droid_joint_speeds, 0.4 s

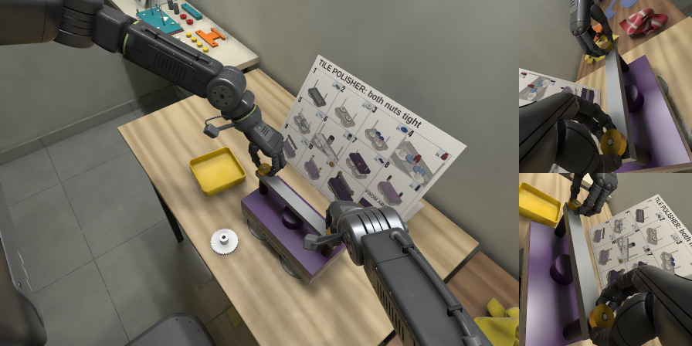R joints 60 40 -96 92 53 -32 18, 504 -99 167, -1 -2 -100, 66 75 -2, 21, tips 10 24 104, 20 57 105, 4 58 104, -8 34 51, -17 33 46. L joints 59 42 -92 88 78 -33 -21, 499 115 168, -1 3 -100, -44 90 3, 20, tips 11 -23 104, 22 -57 105, 6 -55 104, -8 -34 52, -17 -33 47. Torso joints 942. Base. Camera 213 -239 724, 38 49 -79, 80 -60 0

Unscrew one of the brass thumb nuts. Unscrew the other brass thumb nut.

[-0.12, -0.29, 0.39, -0.76, 1.73, -0.97, -3.05, 0.92, -0.003, -0.026, 0.015, 0.003, 0.015, 0.005, 0.002, 0.012, 0.005, 0.000, 0.002, -0.007, -0.001, 0.003, -0.006, -0.60, -0.15, 0.60, 0.37, -1.79, -1.02, 2.36, 0.91, -0.003, 0.056, 0.024, 0.002, -0.026, 0.011, 0.001, -0.024, 0.012, 0.000, 0.000, -0.005, -0.001, 0.000, -0.007, 0.000, 0.000, 0.000, 0.000]
